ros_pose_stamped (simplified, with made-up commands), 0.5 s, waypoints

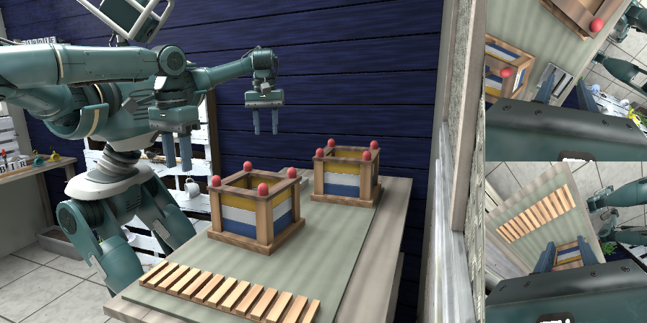R 353 -208 255, 0 0 -100, -97 25 0, 43. L 372 198 250, 1 0 -100, -97 -25 -1, 43. Base. Camera 820 -773 451, -47 84 -27, 88 47 -6
right_pose: {position: {x: 0.3531, y: -0.2076, z: 0.2553}, orientation: {x: -0.612, y: 0.791, z: 0.000, w: 0.003}}
right_gripper: {position: 0.0429}
left_pose: {position: {x: 0.3717, y: 0.1985, z: 0.2497}, orientation: {x: -0.791, y: 0.611, z: -0.001, w: 0.004}}
left_gripper: {position: 0.0428}
base: {forward: 0.0000, left: 0.0000, turn_left: 0.000}

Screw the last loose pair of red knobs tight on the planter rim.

right_pose: {position: {x: 0.3537, y: -0.2107, z: 0.2543}, orientation: {x: -0.611, y: 0.791, z: -0.002, w: 0.001}}
left_pose: {position: {x: 0.3518, y: 0.2197, z: 0.2489}, orientation: {x: -0.791, y: 0.611, z: 0.002, w: 0.007}}
base: {forward: -0.0001, left: 0.0003, turn_left: 0.000}
